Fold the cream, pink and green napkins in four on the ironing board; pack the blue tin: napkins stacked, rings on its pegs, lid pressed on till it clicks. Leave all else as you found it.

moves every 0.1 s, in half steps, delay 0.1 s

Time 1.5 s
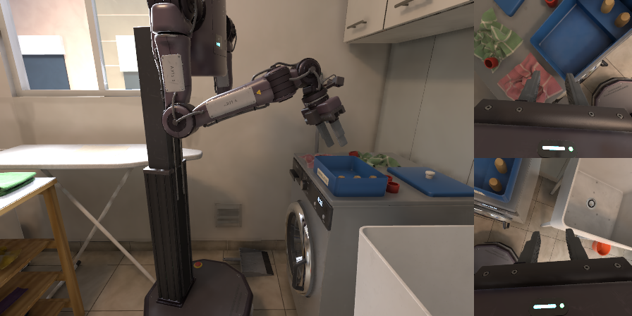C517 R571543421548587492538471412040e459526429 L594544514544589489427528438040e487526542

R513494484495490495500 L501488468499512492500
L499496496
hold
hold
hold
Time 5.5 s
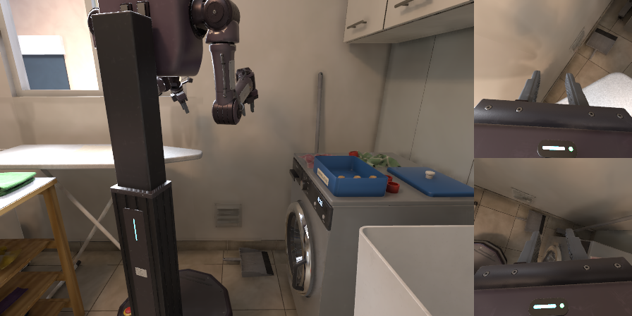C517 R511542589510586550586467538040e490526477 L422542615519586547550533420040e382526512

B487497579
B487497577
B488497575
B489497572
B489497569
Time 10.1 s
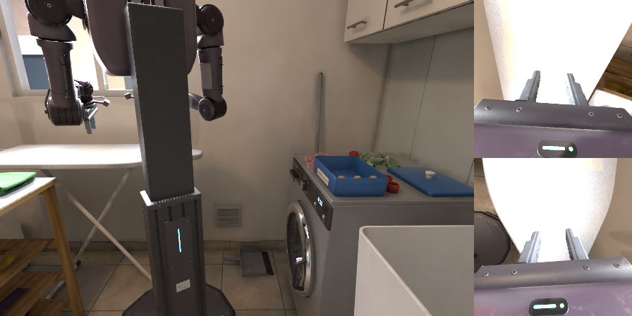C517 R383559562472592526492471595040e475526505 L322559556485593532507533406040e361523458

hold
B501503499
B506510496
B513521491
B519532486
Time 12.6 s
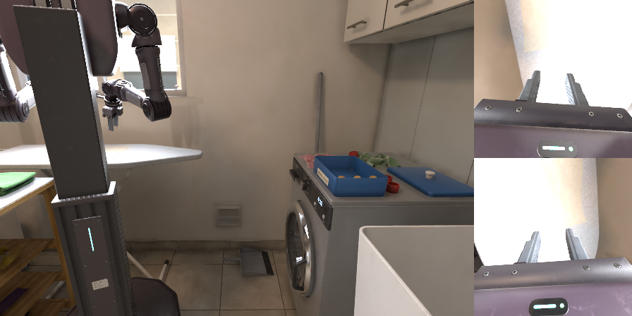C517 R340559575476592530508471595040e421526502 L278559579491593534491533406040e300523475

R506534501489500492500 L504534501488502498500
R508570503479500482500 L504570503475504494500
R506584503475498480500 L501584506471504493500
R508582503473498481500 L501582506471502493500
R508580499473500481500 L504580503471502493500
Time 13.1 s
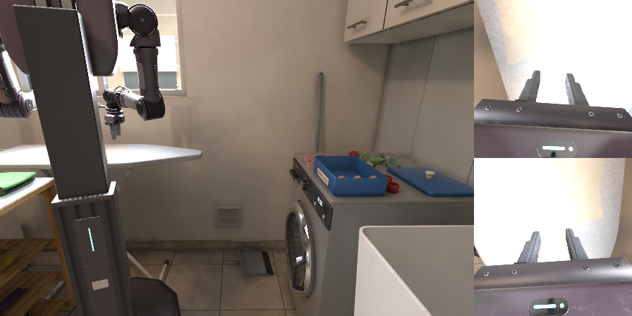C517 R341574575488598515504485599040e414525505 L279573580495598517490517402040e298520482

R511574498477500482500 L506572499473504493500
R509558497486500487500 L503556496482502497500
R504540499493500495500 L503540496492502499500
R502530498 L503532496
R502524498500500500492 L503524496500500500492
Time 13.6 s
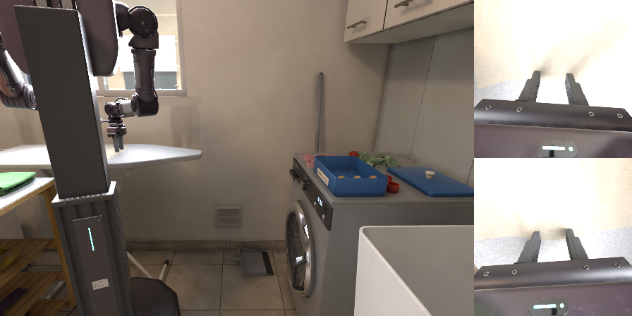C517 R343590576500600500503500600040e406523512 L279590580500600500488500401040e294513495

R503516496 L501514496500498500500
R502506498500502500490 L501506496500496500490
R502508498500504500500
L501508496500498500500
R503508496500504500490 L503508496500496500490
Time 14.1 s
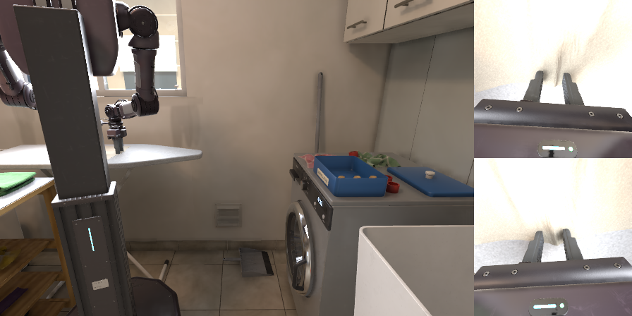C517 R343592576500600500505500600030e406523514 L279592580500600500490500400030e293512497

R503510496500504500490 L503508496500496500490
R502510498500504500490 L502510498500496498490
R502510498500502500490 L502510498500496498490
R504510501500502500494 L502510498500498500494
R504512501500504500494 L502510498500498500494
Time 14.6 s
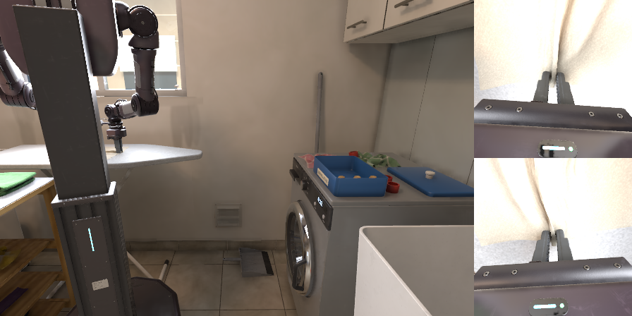C517 R343592575500600500507500600007e405523514 L279592580500600500493500400007e293512497

hold
hold
R504506499500498500500 L502506498500502500500
R504502499 L502502498
R504500499500498500500 L502500498500502500500
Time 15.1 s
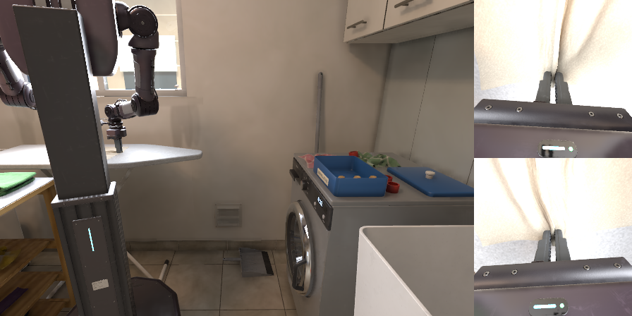C517 R343592575500600500508500600007e405523514 L279592580499600500493500400007e293512497

R504494499 L503494496
R504474499 L503474496
R503450496502500500500 L503450496502500498500
R501432496513500506500 L505432497514500500500
R502424498526498515500 L503422496526502504500
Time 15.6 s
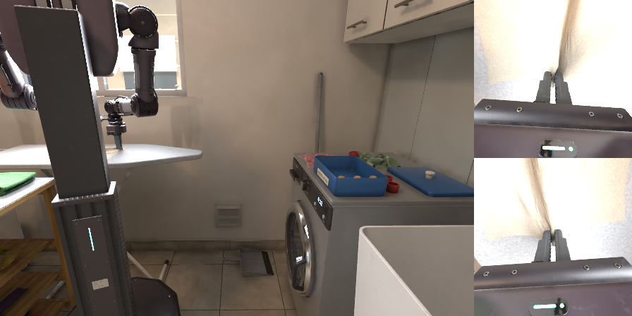C517 R343585576499600502507498600007e406523511 L279585581500600502493502400007e295513494

R505420497530498517500 L503416496529502507500
R504418499532498517500 L504416499531500507500
R509424506532498517500 L511424506532500505500
R518434511528498515500 L520434514530502505500
R534450518519502507500 L535448520519506509500
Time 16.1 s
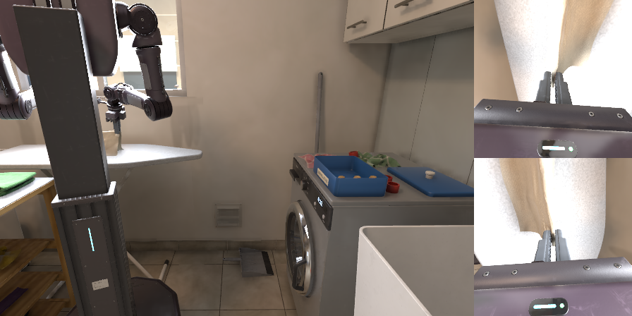C517 R344564576483594529508471596007e421525505 L281563581494595530491530405007e299521480

R549462522511504498500 L548462526508510515500
R560474528507504493500 L559474534503512517500
R570484532507506493500 L567482538503512517500
R574488533505506493500 L573486539503512517500
R574484533505504493500 L575484539503512517500
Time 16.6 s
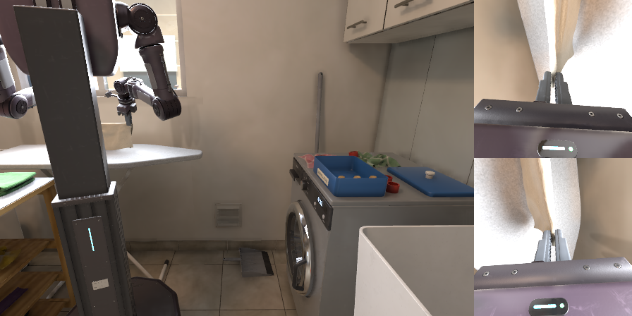C517 R359555584486591539511462592007e430524503 L296555590484591538477534409007e294519482

R572486532507504493500 L573484539503512517500
R572486532508506491500 L573484539503512517500
R572486532508506491500 L573486539503512517500
R568488530507506493500 L569488536504512515500
R552500517508506491500 L554500519506508503500
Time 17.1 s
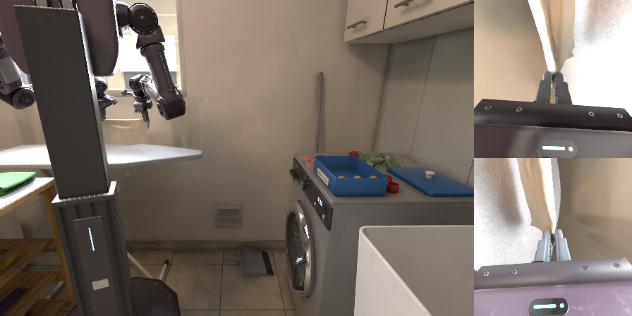C517 R379552594494589546512455589007e435524501 L316552602474587542462531413007e292511496

R533514499508506489500 L535514500508504487500e508510489
R512530478508504489500 L514534480513502472500
R496542463510504489500 L498544465514498464500
R491550458510504491500 L491550456515496462500
R493554458509504493500 L491552456514494464500
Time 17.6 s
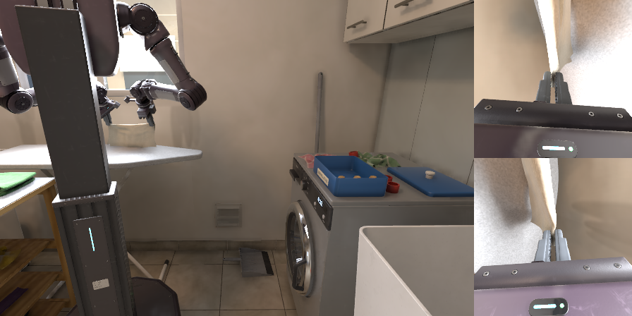C517 R384559591505585553511447584007e454514510 L322559599491585551468546417007e292515490

R493554456509502495500 L493552458511492469500
R495554455509500497500e513454567 L493552458508490475500
R494554450506498499500e495470556 L494552454507492481500
R491552446506498499500e481478556 L492548452508494487500
R491548446506500499500e466486555 L492546452507496493500
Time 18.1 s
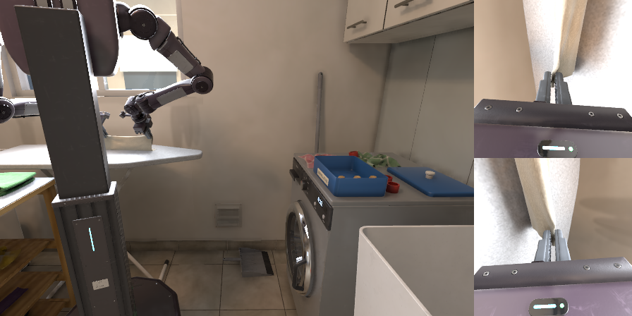C517 R383574580508580560511440579007e463499530 L320574588508580559487560421006e288521471

R491546446506500499500e457494552 L492544452507498497500
R493544448504498499500e455502541 L492540452506500499500
R494538450502498498500e457508527 L492536454
R494532450 L494530454502500500500
R494526454500500500517 L495526459502500500518
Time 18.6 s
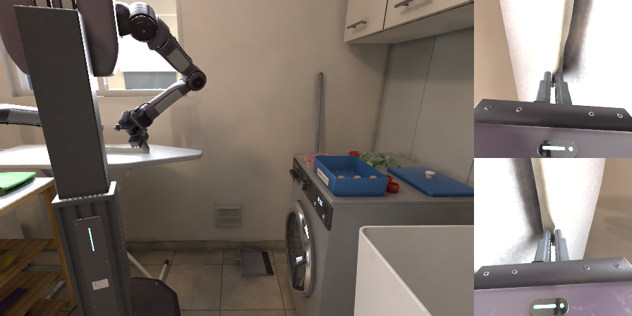C517 R381585567508577564510436576007e452497543 L318585575508577563490564424006e284521458

R497516467 L497516469
R499504484 L498504486
hold
hold
R501500496
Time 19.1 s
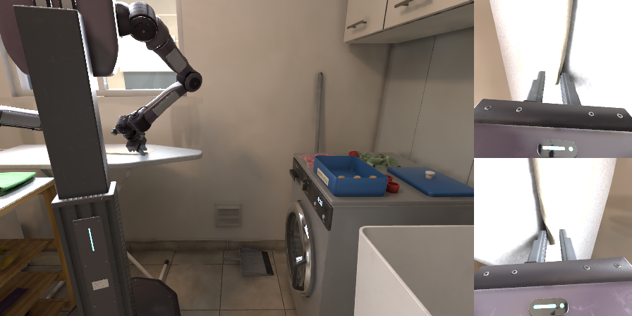C517 R381588562508577564510436576024e447498545 L317588570508576564489564424024e283520453

hold
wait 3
R500498498
R501498496
hold
hold
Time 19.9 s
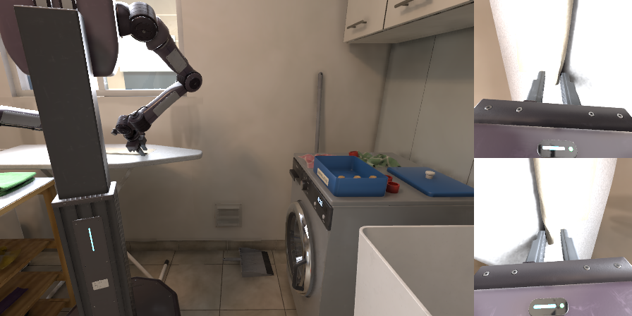C517 R381588562508577563510436576024e447498545 L317588570508577564489564424024e283520454

R495476481 L499476480
R491454468500498500503 L498456463498498498500
R484450485499484494500 L506454463495486491500e504498464
R478458510496470487504 L516458474493472483503
R472464536493458483500 L533464485490460476500
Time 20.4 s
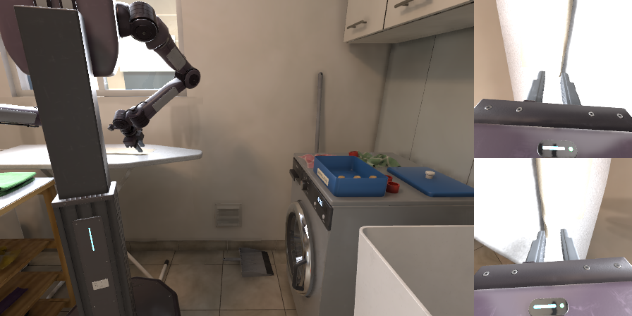C517 R379581558506577564505436577026e445494550 L318581565508577563495563423024e282519448

R470470556493450481503e567508448 L540468493486454473506
R471472564493446481500e557508449 L541472495485452471500
R469470562493446481500e537516451 L539472494487452471500
R468468559491446478500e513528458 L540472493487452471500
R465468561491446478505e491534472 L540470493485450471505
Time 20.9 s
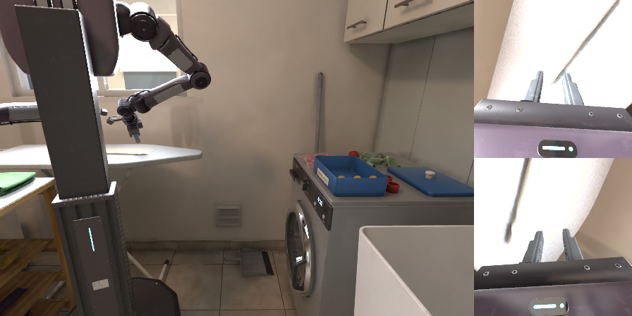C517 R370572572492581558459444572031e458496539 L328573563503583556543549424030e296524446

R465468565491444478500 L542468493485448469500
R467468565491444478500 L544468493485448469500
R467466563491442478500 L544468493485448469500
R467466561492442476505 L544468493485450471505
R467468561492444476500 L544468491485450471500
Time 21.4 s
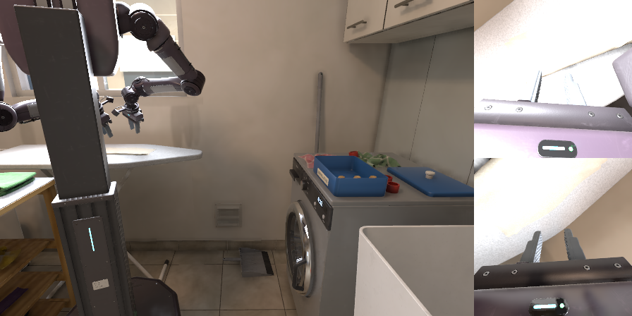C517 R361564590482588544418462542036e450502539 L340564561504589545585521451035e307526453

R468468559491444478500 L542470491485450469500
R477474539494460485500 L530478493490464478500
R490486512
R498496498500498498500
L499498494500500500500
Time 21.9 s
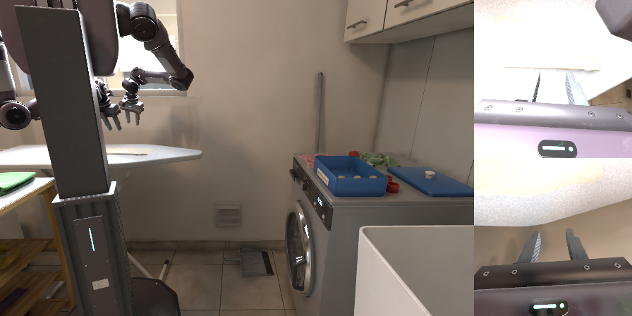C517 R354558603482593532403478508041e436497551 L349558561509592538599497484040e311526460

hold
R498500498
hold
R498500498
R498500498 L498498498
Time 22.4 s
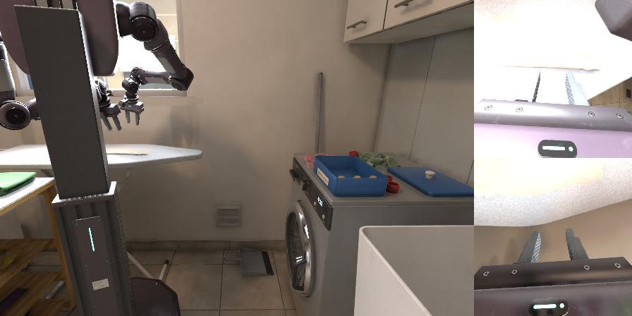C517 R354558603482593532403478508041e436497551 L349558560509592538599497484040e311526460

hold
hold
hold
R498498498
Le497500495
hold
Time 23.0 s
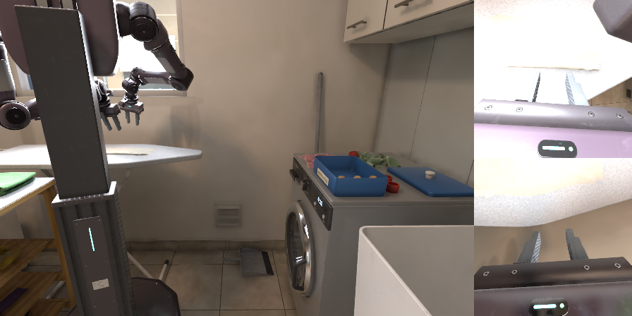C517 R354558603482593532403478508041e436497551 L349558560509592538599497484040e311526460

Le491500494
hold
R499504496498500500500 L498504500e496500499
R495528491487498496500 L499528506494500501500
R494552489473496489500 L498552510489498504500
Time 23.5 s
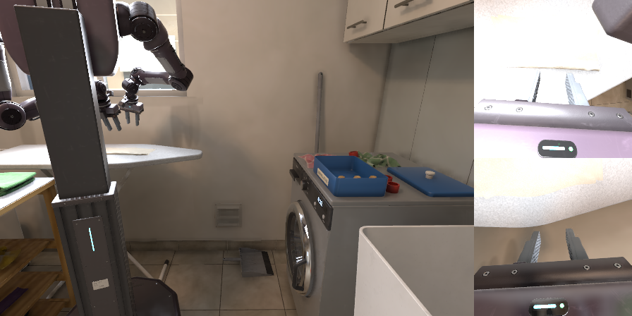C517 R354559603482594530403479508041e436497551 L348559561508592537599498484040e308526459

R492562488469494489500 L502560514487498504500
R492562488469494491500 L499560516487498504500
R494560487469496491500 L502560512487498504500
R494556485469496489500 L502556511487498504500
R496546485475496490500 L499546508489498502500
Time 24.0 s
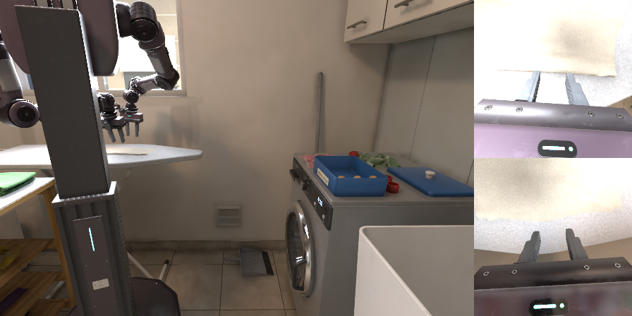C517 R352577600491600501401491508041e419497554 L349576565504597525599500486040e314525466

R496538487479496492500 L499538506491500503500
R498534489481496493500 L501534506493500503500
R499532494487498496500 L499534504496498501500
R501532496494500497500e418468492 L498534502496500501500
R503530494e449484489 L498530500
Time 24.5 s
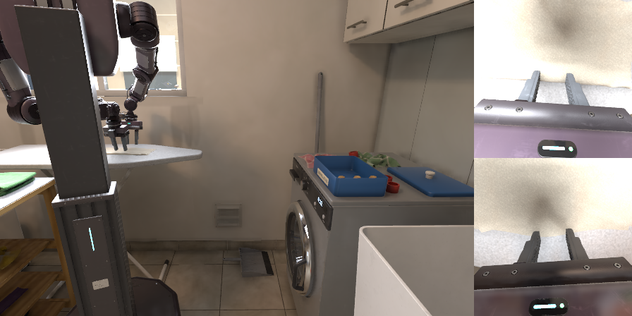C517 R351588599497599483400498505041e395489556 L349587567502598518599501487040e318524472

R504526490500500498492e477496492 L500526498500500500492
R508514491500502500500e497504495 L502516498
R506504491500502500490e506508499 L503506496500498500490
R505506493500504498500e511512498 L498506498500496500490
R501506492500504500490e511512498 L496506497500496500490
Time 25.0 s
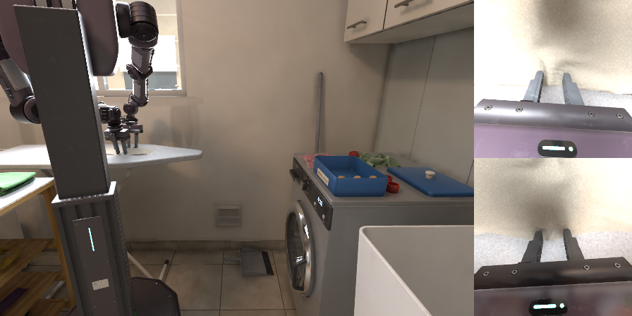C517 R351592598499599483400500506031e389487554 L349592568502598517599501487029e319524474

R501506492500504502490e511512498 L496506497500496500490
R503506494498504500490e509512497 L494506497500496500490
R503506494498504500490e507510497 L494506497500496500490
R503506492500504500493e507510497 L497508495500498500494
R503508492500504500494e509510495 L497508495498498500495
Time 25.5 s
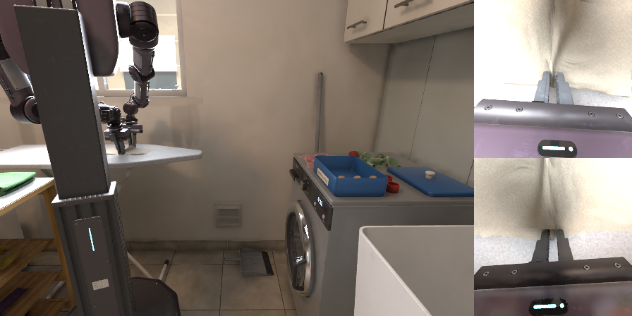C517 R351592598498598483400500509007e391490554 L349592568502598518600500491003e320524474

Re507510495
R503508494500502500500 L497508495500498500500
hold
R503508494500502500490
hold
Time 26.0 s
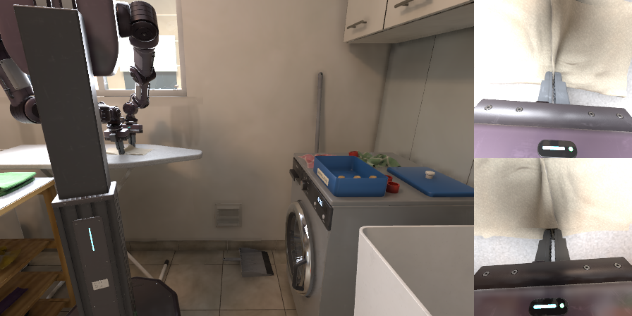C517 R351592598498599483401500510002e393491553 L349592568502598518600499492002e320524473

hold
hold
R503484494500498500500 L497486495498502502500
R503462494502498500500 L497464495
R505450497510498504500 L498452498502502500500
R505452493515498505500 L501454496506504503500
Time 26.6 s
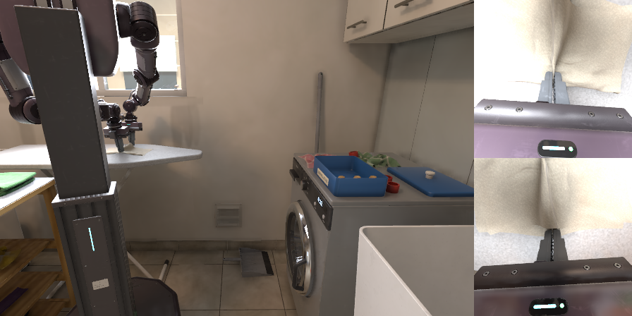C517 R350587598498599484400500510002e396493553 L349587568502598517600500491002e319524473

R504454490519498505500 L501454494506504503500
R501448494525498506500 L498448498508504503500
R503442496530498505500 L498442500510504504500
R506442499533498508500 L501442506510504504500
R512446502533498508500 L504446513510504504500
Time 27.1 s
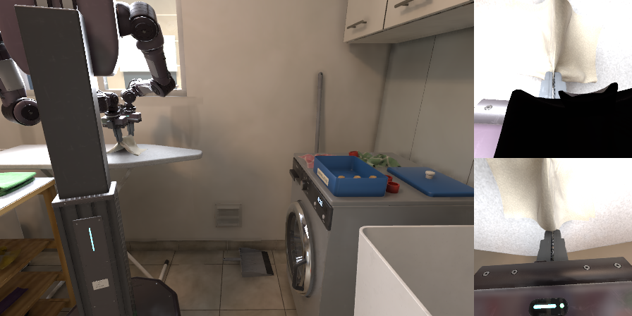C517 R352573598492599508401492507002e415504548 L349573568499597524599504487002e313524472

R524454504525514510500 L509454520509518508500
R532462505513532516500 L511464528508534513500
R539472511505542519500 L514474537507542517500
R546478514503546519500 L517478543507544517500
R550482515503548519500 L518480548509544518500
